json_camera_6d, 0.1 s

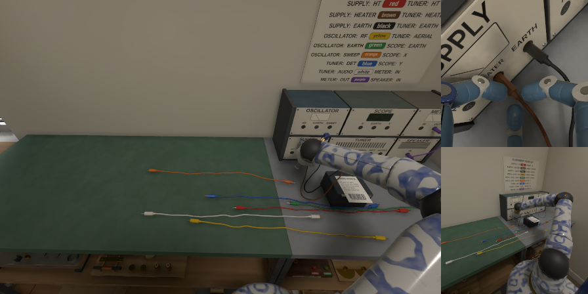R 367 43 848, 33 13 94, 27 94 -22, 18, tips 0 -17 133, 15 9 133, -15 9 133. Base. Head 1 39. Camera 620, 0 -78 -63
{"arm": {"position": [0.367, 0.043, 0.848], "rotation": [0.906, -0.326, -0.270, 0.271, 0.937, -0.222], "gripper": 0.018, "thumb": [0.000, -0.017, 0.133], "index": [0.015, 0.009, 0.133], "middle": [-0.015, 0.009, 0.133]}, "base": [0.000, 0.000, 0.000], "head": [0.020, 0.680]}

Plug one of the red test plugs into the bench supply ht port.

{"arm": {"position": [0.367, 0.021, 0.814], "rotation": [0.910, -0.368, -0.191, 0.325, 0.919, -0.225], "gripper": 0.018, "thumb": [0.000, -0.017, 0.133], "index": [0.015, 0.008, 0.133], "middle": [-0.015, 0.009, 0.132]}, "base": [0.000, 0.000, 0.000], "head": [0.020, 0.682]}
